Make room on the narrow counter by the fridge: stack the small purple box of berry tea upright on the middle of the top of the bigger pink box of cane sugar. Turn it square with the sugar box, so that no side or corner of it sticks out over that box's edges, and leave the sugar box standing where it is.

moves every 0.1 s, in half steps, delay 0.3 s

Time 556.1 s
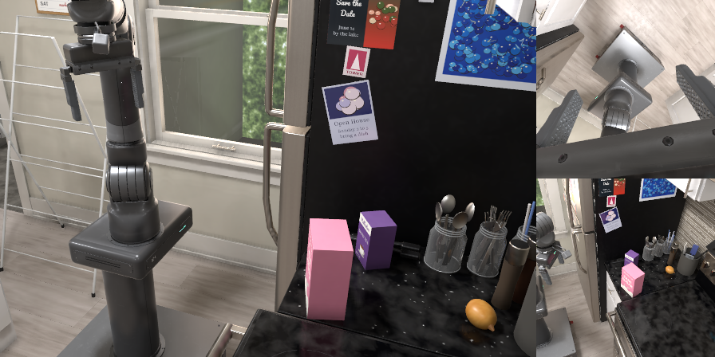C526 R427572466505600500421504438110e403550557

hold
R510502502500494500500
R526508507500484498500
R553516512498466494500
R575522517498448492500
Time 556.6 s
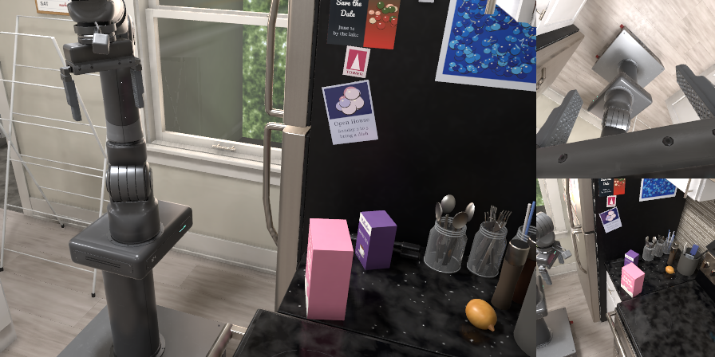C526 R427572466505600500422504438110e403550557

R591526520496432490500
R595530520493422488500
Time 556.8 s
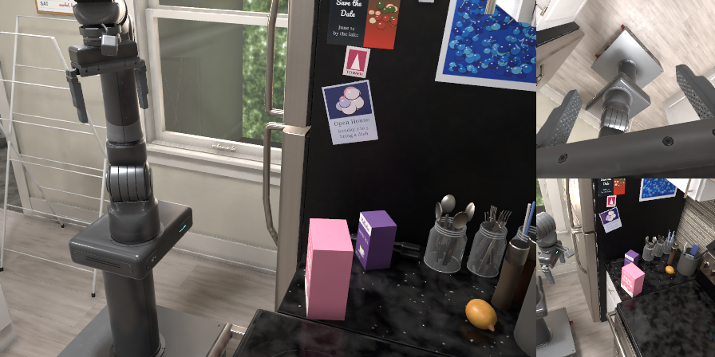C526 R431574467506600500426504433110e403550557

R593528520491418488500
R589528518491418488500
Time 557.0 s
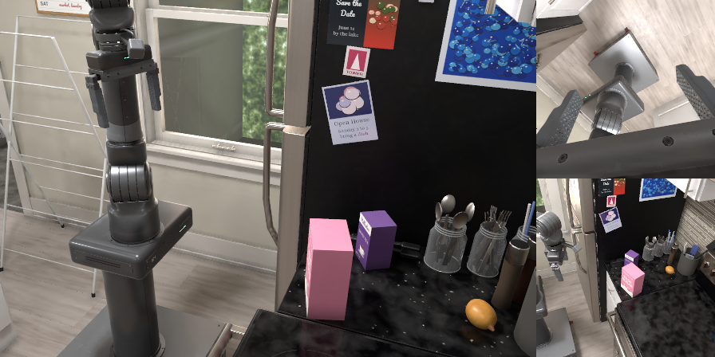C526 R439576468509600501442506419110e404550558

R585528518489418486500
R583528518487418485500
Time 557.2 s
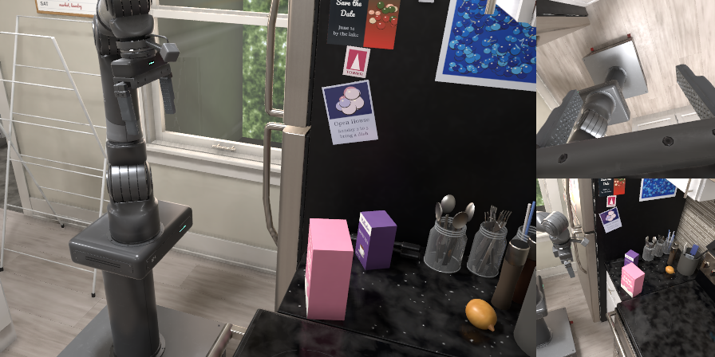C526 R449579471513599501467505406110e404550559

R579526518485420485500
R577526516485420487500
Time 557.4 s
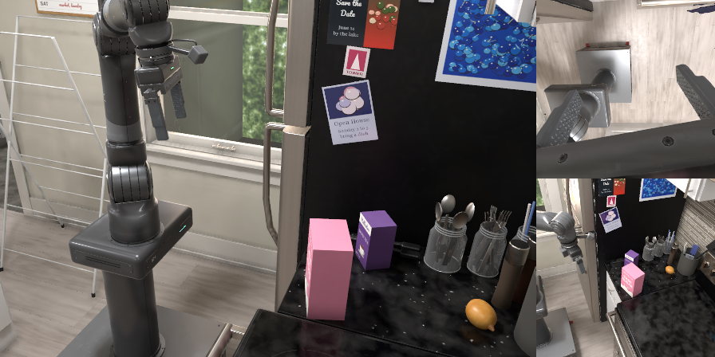C526 R458582473516599502496503400110e404550558

R575524517481420487500
R575526517481420485500
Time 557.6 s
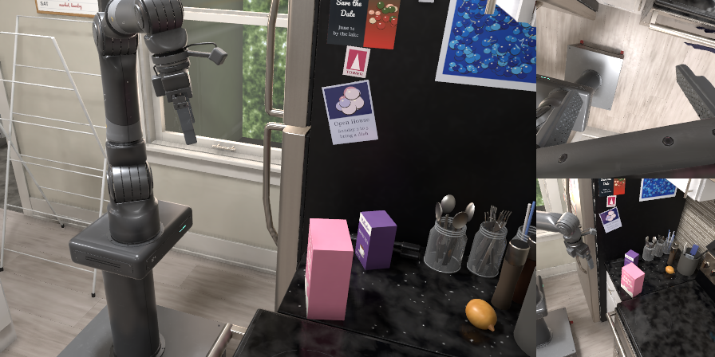C526 R466585475521598503525498403110e405550558

R573526517479420483500
R573526515477420483500
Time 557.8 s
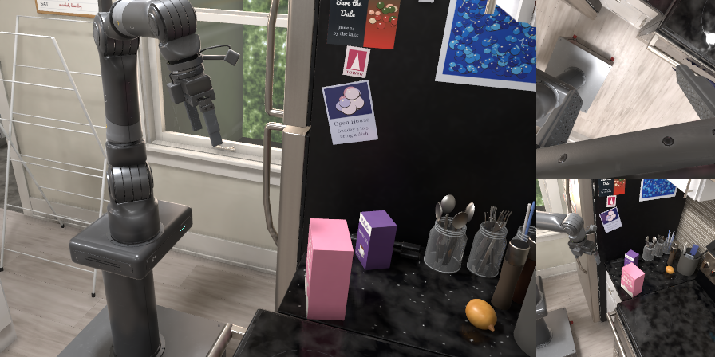C526 R474588476524597504551491414110e405550557

R571526517475422485500
R573526517473422485500
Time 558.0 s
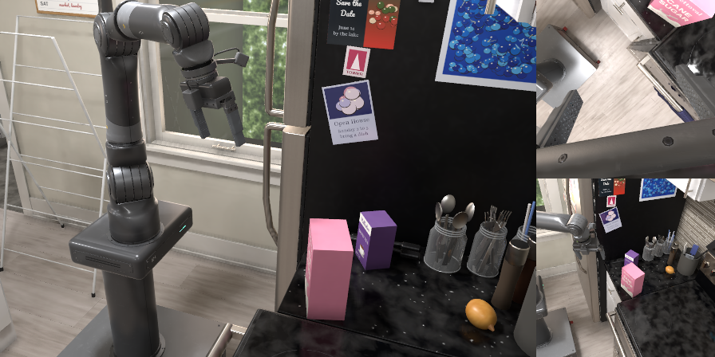C526 R481590478528596505572482433110e406550556

R571528515471422483500
R571528515471424481500
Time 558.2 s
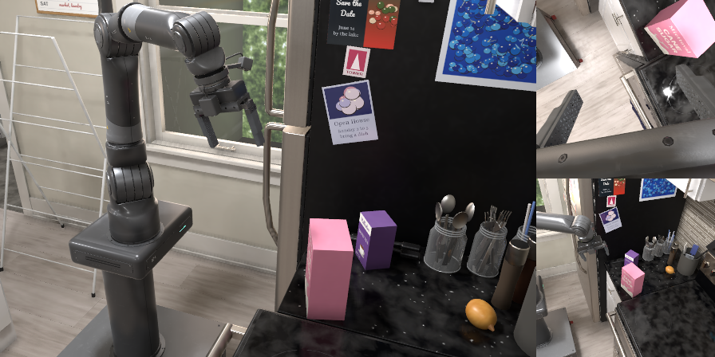C526 R489593480533594506586473457110e407550555

R571530515469424483500
R573530517467424484500
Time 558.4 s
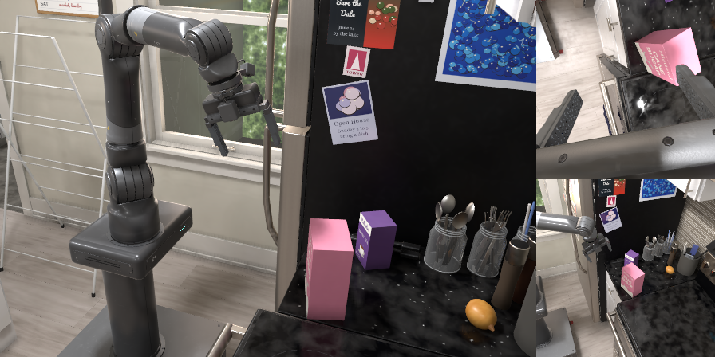C526 R496596482536593506593465485110e408550554

R571530515465426482500
R571532515465426482500
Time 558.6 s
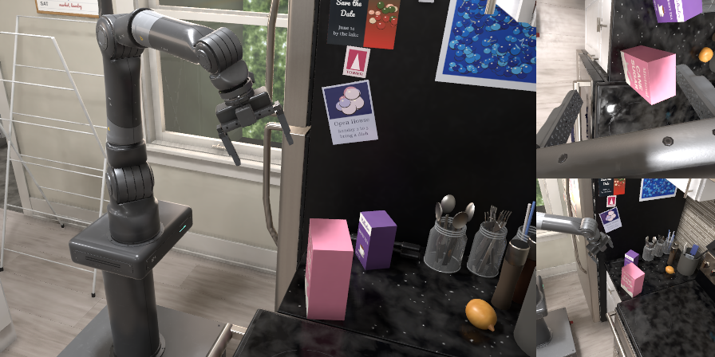C526 R503599483540591507590459514110e410551552

R573534515463428482500
R573536517461428482500
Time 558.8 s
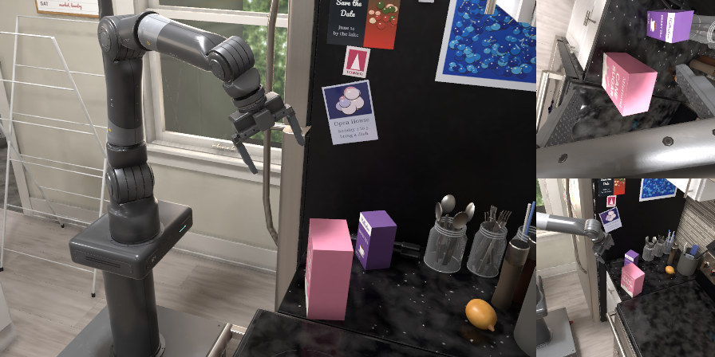C526 R511602485544590508580457542110e412551550

R575538517459428482500e519508469
R577542518457430482500
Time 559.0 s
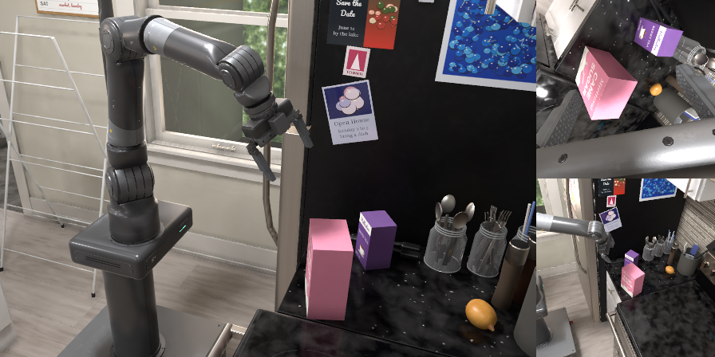C526 R518606487548588509563459566110e413551548

R581548516457432480500
R585554520457432480500
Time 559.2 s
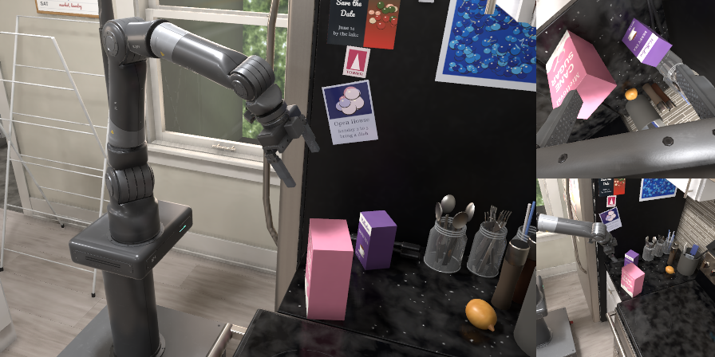C526 R526609488551585510541466585110e416552546

R587562518463446484500
R587568518475466489500
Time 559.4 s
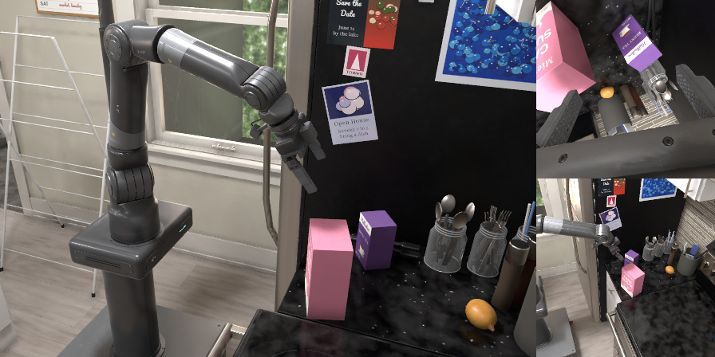C526 R533614490554583510517478596110e418553542

R581572516490484494500
R571574515496494498500
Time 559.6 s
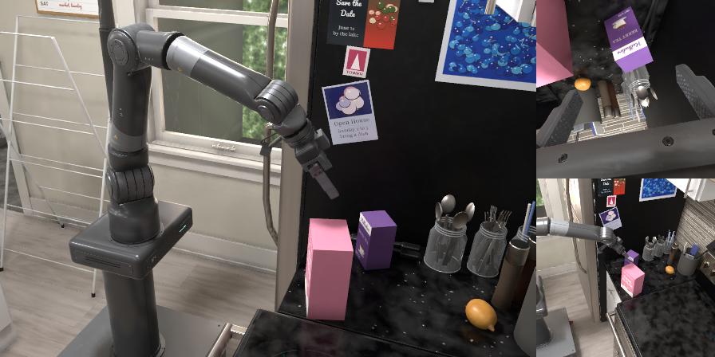C526 R542620492558581511493492599110e422554537

R553564512
R534550506
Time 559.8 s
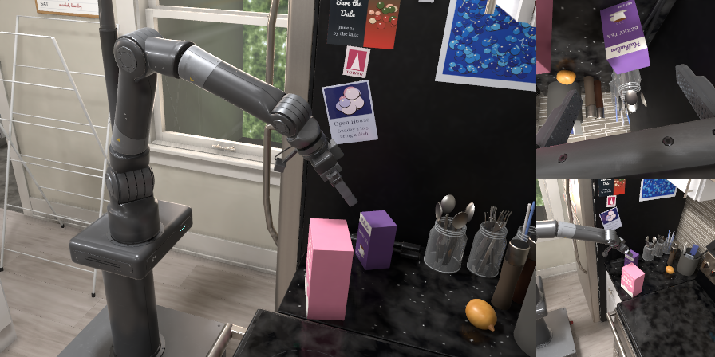C526 R551627494559580511483499599110e427557532

R518530503
hold
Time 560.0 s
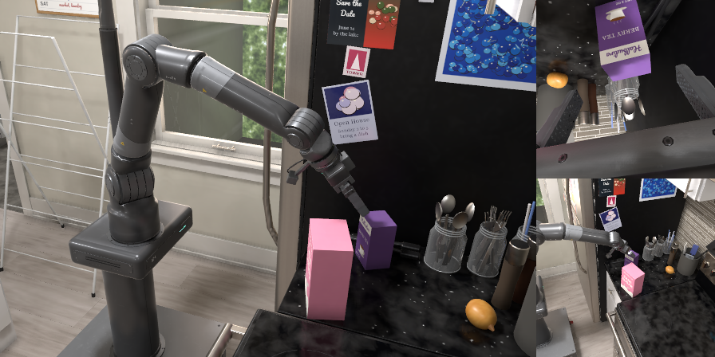C526 R558635496559580511481500598110e433560528

hold
hold
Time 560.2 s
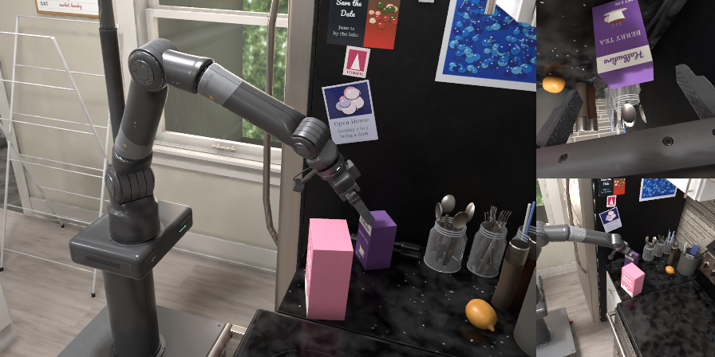C526 R561639496559580511482500598110e436562526

hold
hold
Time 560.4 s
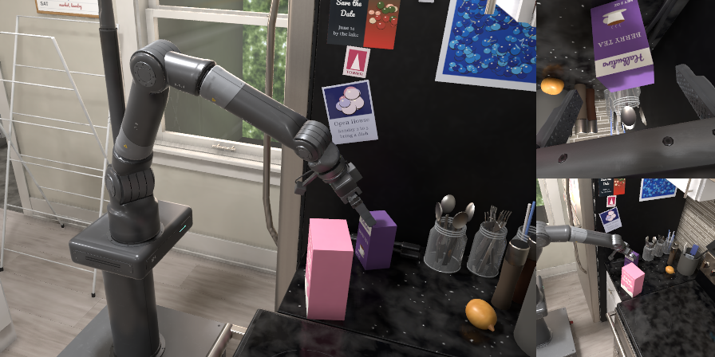C526 R562640497559580511482500598110e437563525

R512512499
R526526501
R542548504
R550558508502500500486
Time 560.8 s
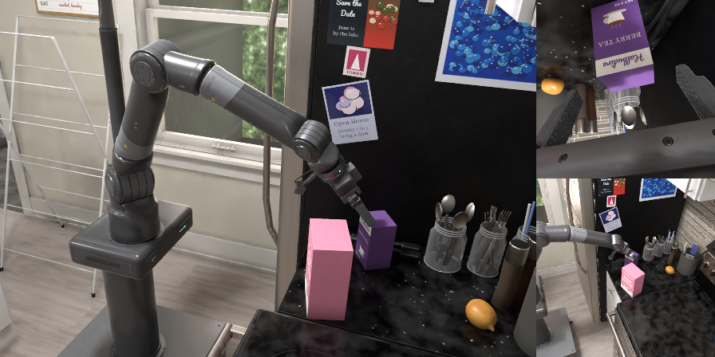C526 R561640496559580511482500598110e437563525

R550564508
R544556508
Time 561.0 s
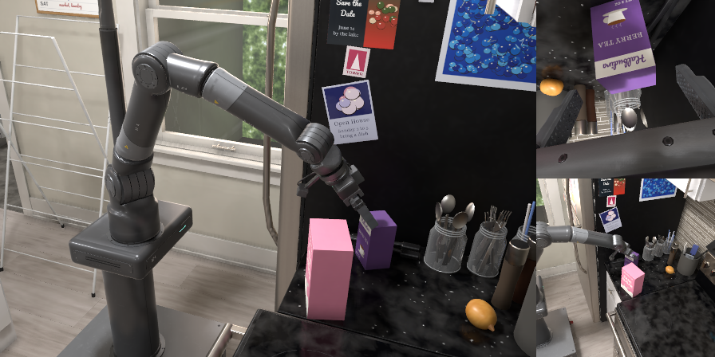C526 R564642496559580511482500598110e440564524

R534544506
R524530505
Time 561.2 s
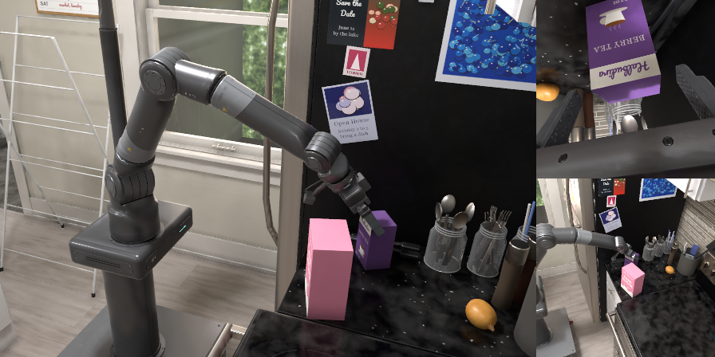C526 R569648497559580511482500598110e444567521

R512516501
hold
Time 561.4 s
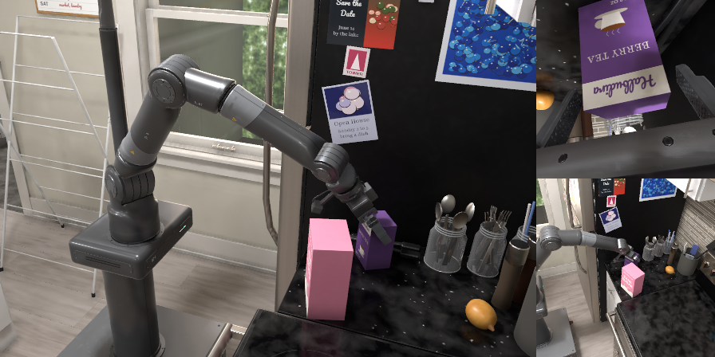C526 R574654498559580512482499598110e449571519

hold
R500498500500500500475
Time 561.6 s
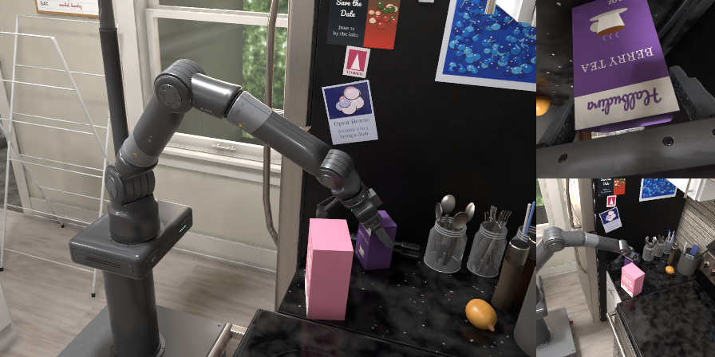C526 R576658499559580512482499598096e452573518

hold
hold
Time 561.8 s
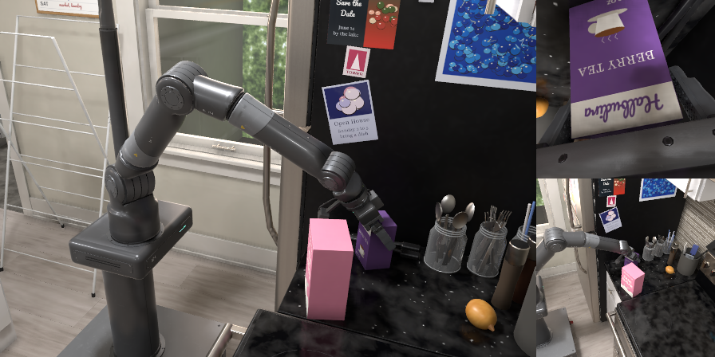C526 R577659499559580512482499598096e453573518

hold
hold
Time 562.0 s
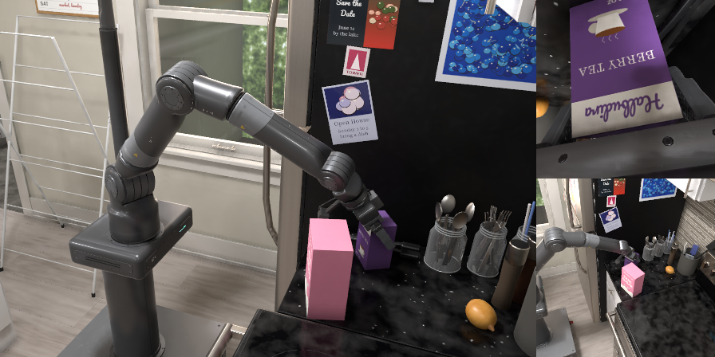C526 R577659499559580512482499598087e453573518

hold
R498480498
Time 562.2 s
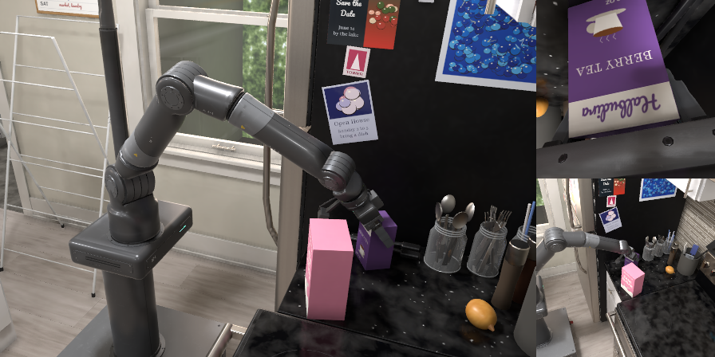C526 R577659499559580512482499598075e453573518

R496458498
R496428496
R494408494500502500500
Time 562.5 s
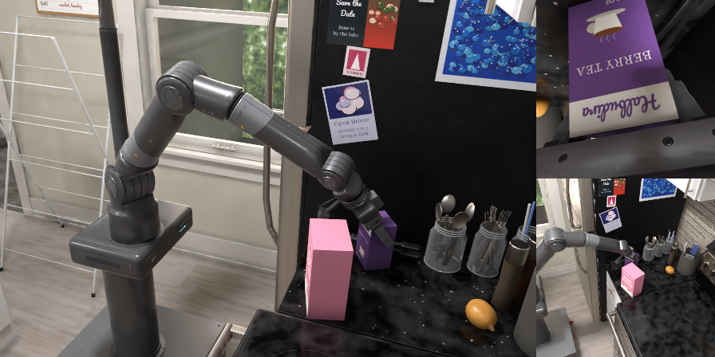C526 R577659499559580512482499598074e453573518

R490390490
R485386487500504500500
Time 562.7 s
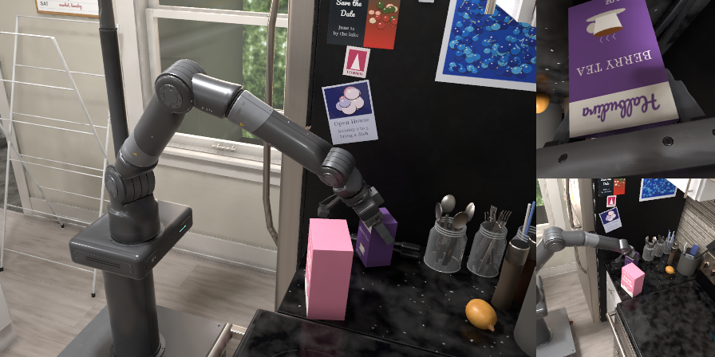C526 R577655498559580512482499598074e452572519

R479386477500506500500
R473388469498508498500
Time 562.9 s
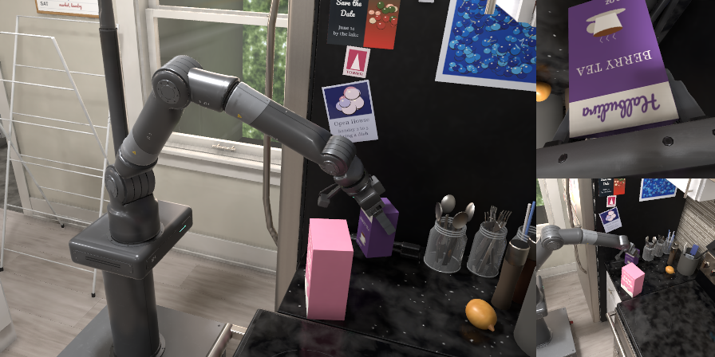C526 R576646498559580511482499598074e450570521

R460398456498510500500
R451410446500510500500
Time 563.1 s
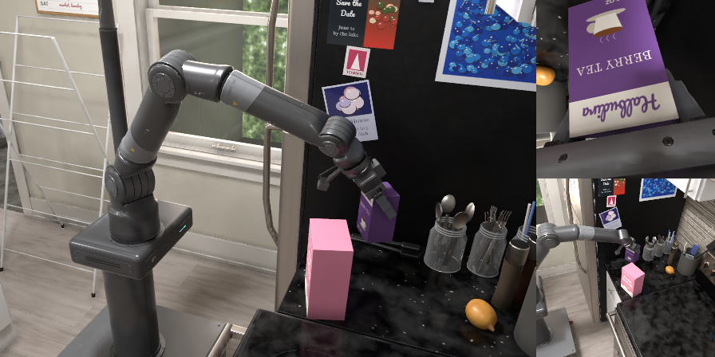C526 R575635496559580511483499599074e447567524

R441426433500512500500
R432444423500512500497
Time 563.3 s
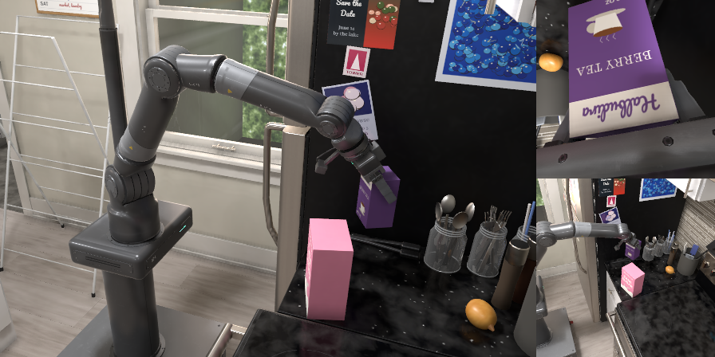C526 R572623493560579509486500599074e444565526

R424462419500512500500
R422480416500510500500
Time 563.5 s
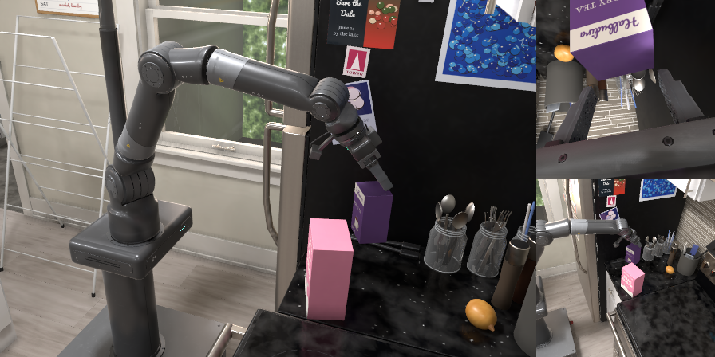C526 R567613488560580506490500599071e441563527

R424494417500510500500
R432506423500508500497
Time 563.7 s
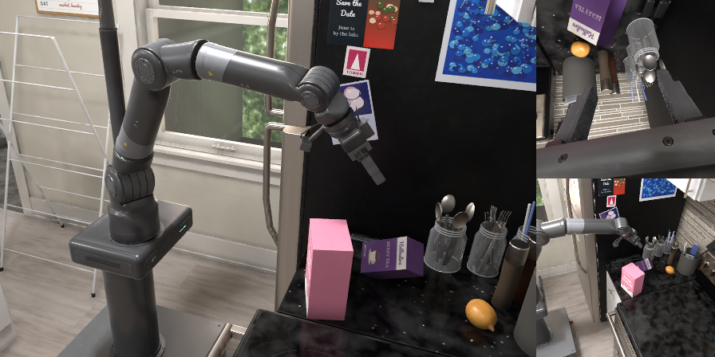C526 R561607481561579503494500600071e437562527

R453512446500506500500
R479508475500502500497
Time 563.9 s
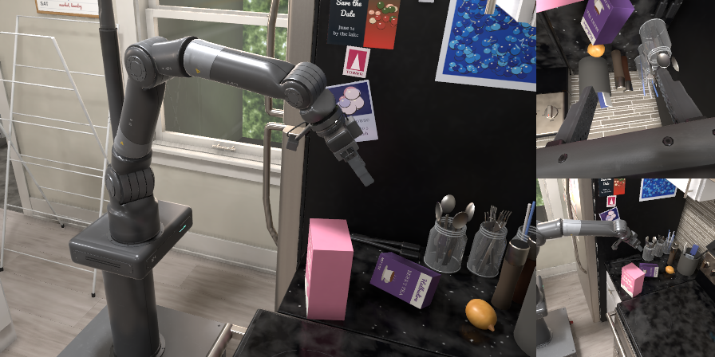C526 R553605472561579501498500600069e433560527

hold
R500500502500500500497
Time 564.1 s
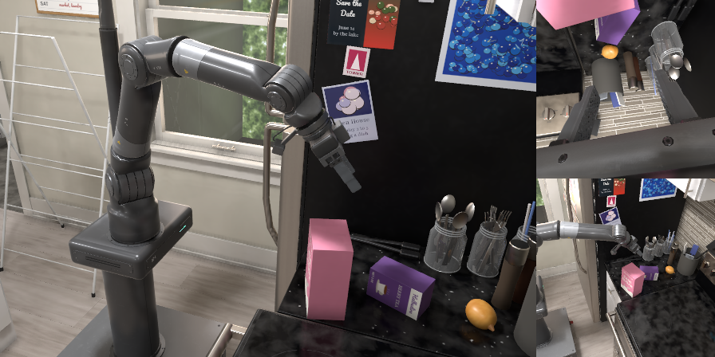C526 R546605464561579500501500600066e430560525

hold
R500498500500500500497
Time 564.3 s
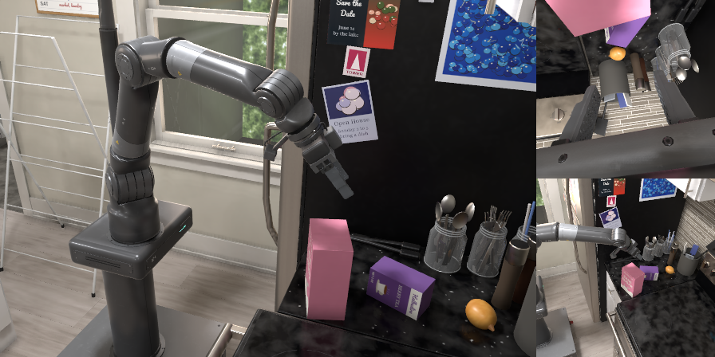C526 R543606460561579499502500600063e429560525

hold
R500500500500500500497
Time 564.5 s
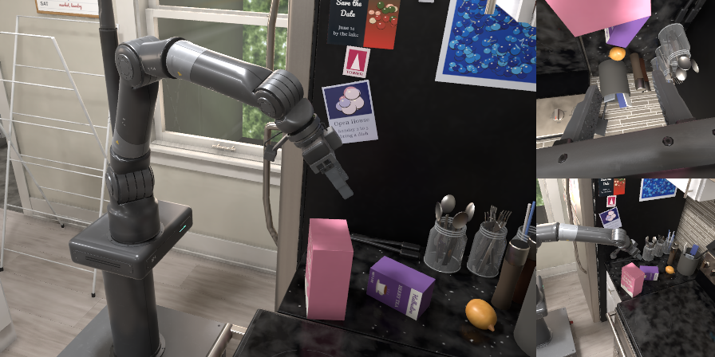C526 R543606461561579499502500600060e429560525

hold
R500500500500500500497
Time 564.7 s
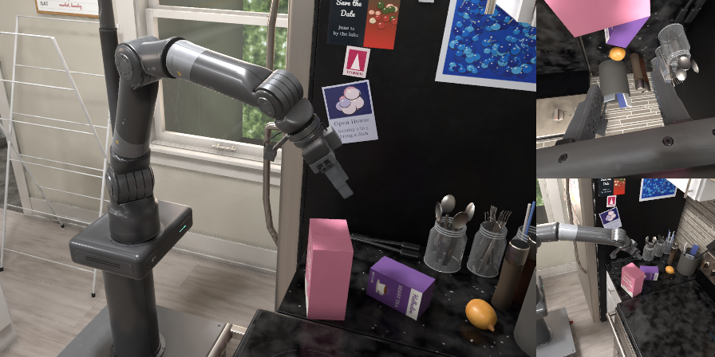C526 R543606461561579499502500600057e429560525

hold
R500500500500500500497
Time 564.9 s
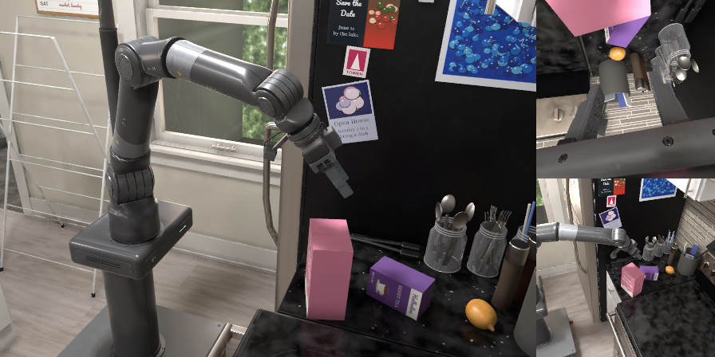C526 R543606461561579499502500600054e429560525

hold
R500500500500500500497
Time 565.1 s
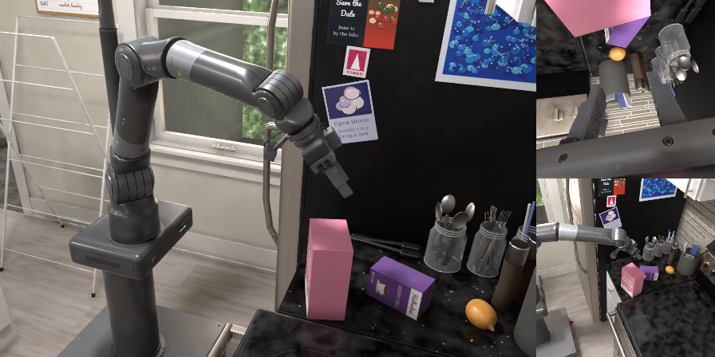C526 R543606461561579499502500600051e429560525

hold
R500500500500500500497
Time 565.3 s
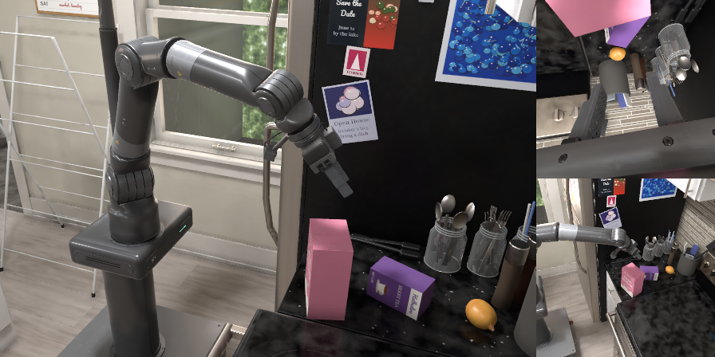C526 R543606461561579499502500600048e429560525

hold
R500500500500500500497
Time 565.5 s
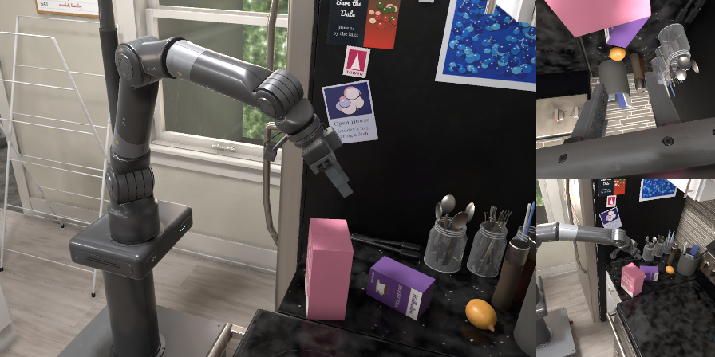C526 R543606461561579499502500600045e429560525

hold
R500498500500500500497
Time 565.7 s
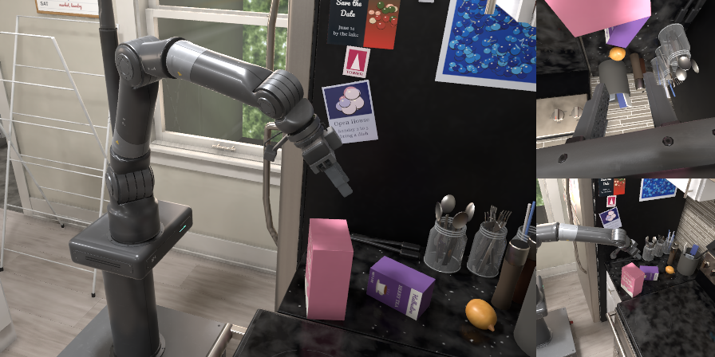C526 R543606461561579499502500600042e429560525

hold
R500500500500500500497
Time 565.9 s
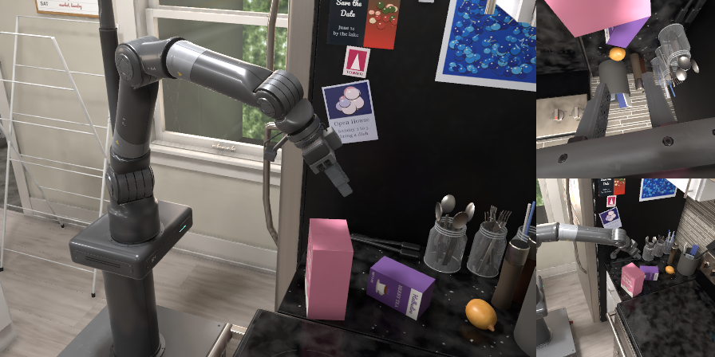C526 R543606461561579499502500600039e429560525

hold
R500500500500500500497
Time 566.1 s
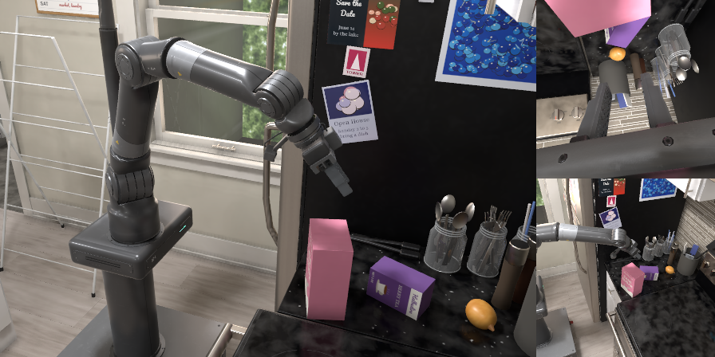C526 R543606461561579499502500600036e429560525

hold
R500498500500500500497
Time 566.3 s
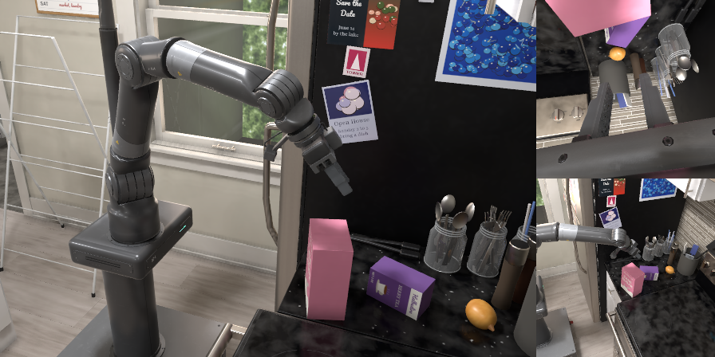C526 R543606461561579499502500600033e429560525

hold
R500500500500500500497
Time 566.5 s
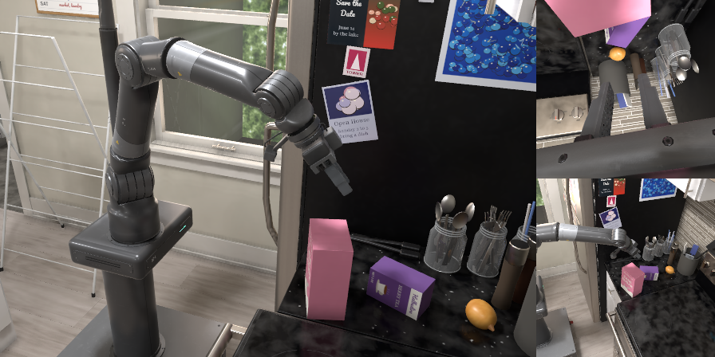C526 R543606461561579499502500600030e429560525

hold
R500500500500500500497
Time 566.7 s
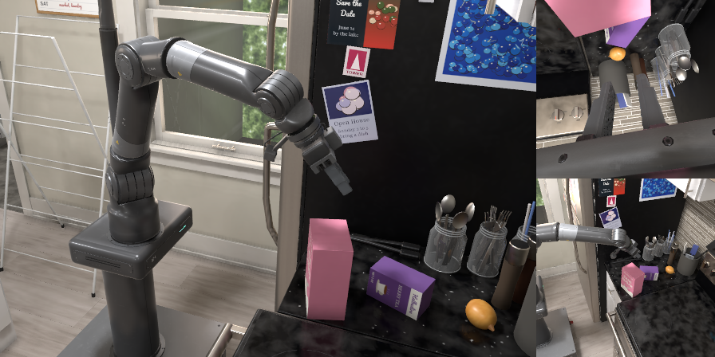C526 R543606461561579499502500600027e429560525

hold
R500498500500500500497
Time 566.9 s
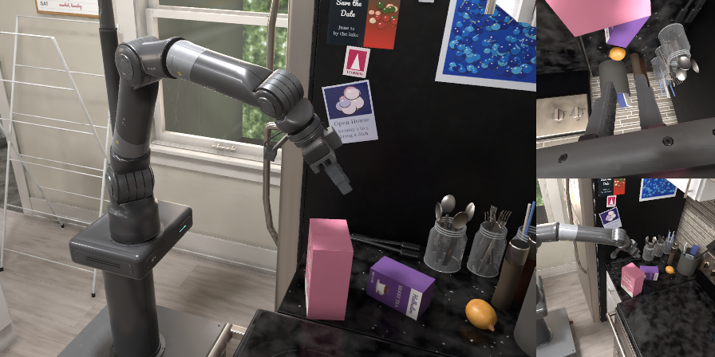C526 R543606460561579499502500600024e429560525

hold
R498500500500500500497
